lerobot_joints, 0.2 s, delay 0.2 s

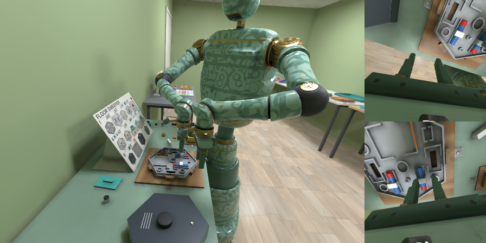R joints 58 11 -95 89 83 -95 -30, 356 -3 73, 1 -1 -100, -63 -77 0, 29. L joints 66 39 -93 101 91 -90 58, 405 173 121, 0 0 -100, -57 -82 0, 46. Torso joints 454. Base. Camera 827 537 512, -60 -70 -38, -77 63 6
{"right_j1.pos": 57.6, "right_j2.pos": 11.5, "right_j3.pos": -94.7, "right_j4.pos": 88.6, "right_j5.pos": 82.9, "right_j6.pos": -94.5, "right_j7.pos": -30.1, "right_grip.pos": 27, "left_j1.pos": 65.5, "left_j2.pos": 38.5, "left_j3.pos": -92.7, "left_j4.pos": 101.1, "left_j5.pos": 91.4, "left_j6.pos": -90.0, "left_j7.pos": 57.9, "left_grip.pos": 42, "t1.pos": 453.7, "forward.pos": 0.0, "left.pos": 0.0, "turn_left.pos": 0.0}

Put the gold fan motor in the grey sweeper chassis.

{"right_j1.pos": 61.3, "right_j2.pos": 27.5, "right_j3.pos": -96.0, "right_j4.pos": 108.9, "right_j5.pos": 85.5, "right_j6.pos": -97.1, "right_j7.pos": -42.2, "right_grip.pos": 27, "left_j1.pos": 64.3, "left_j2.pos": 23.7, "left_j3.pos": -92.9, "left_j4.pos": 87.8, "left_j5.pos": 90.5, "left_j6.pos": -89.9, "left_j7.pos": 59.7, "left_grip.pos": 42, "t1.pos": 453.7, "forward.pos": 0.0, "left.pos": -0.1, "turn_left.pos": 0.0}
